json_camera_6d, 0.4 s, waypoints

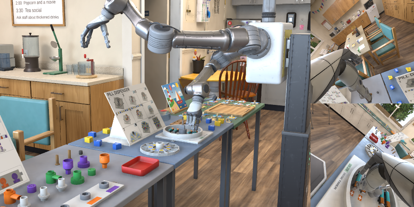R 218 138 2117, -1 98 19, -49 16 -86, 14, tips 15 30 134, 17 72 136, 6 47 80, -11 43 72. L -278 -279 1851, 0 98 19, 96 6 -28, 104, tips 9 10 133, 25 -112 135, 6 -113 135, -11 -113 131. Base. Camera 600, 0 -98 -20
{"right": {"position": [0.218, 0.138, 2.117], "rotation": [0.874, 0.103, -0.475, -0.486, 0.163, -0.859], "gripper": 0.014, "thumb": [0.015, 0.030, 0.134], "index": [0.017, 0.072, 0.136], "middle": [0.006, 0.047, 0.080], "ring": [-0.011, 0.043, 0.072]}, "left": {"position": [-0.278, -0.279, 1.851], "rotation": [0.290, -0.183, 0.940, 0.957, 0.060, -0.283], "gripper": 0.104, "thumb": [0.009, 0.010, 0.133], "index": [0.025, -0.112, 0.135], "middle": [0.006, -0.113, 0.135], "ring": [-0.011, -0.113, 0.131]}, "base": [0.000, 0.000, 0.000]}

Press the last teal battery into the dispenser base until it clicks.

{"right": {"position": [0.218, 0.148, 2.119], "rotation": [0.870, 0.093, -0.485, -0.494, 0.170, -0.853], "gripper": 0.014, "thumb": [0.015, 0.029, 0.135], "index": [0.016, 0.072, 0.135], "middle": [0.007, 0.047, 0.080], "ring": [-0.011, 0.043, 0.071]}, "left": {"position": [-0.278, -0.279, 1.852], "rotation": [0.297, -0.184, 0.937, 0.955, 0.059, -0.291], "gripper": 0.104, "thumb": [0.009, 0.010, 0.133], "index": [0.025, -0.112, 0.135], "middle": [0.006, -0.113, 0.135], "ring": [-0.011, -0.113, 0.131]}, "base": [0.000, 0.000, 0.000]}
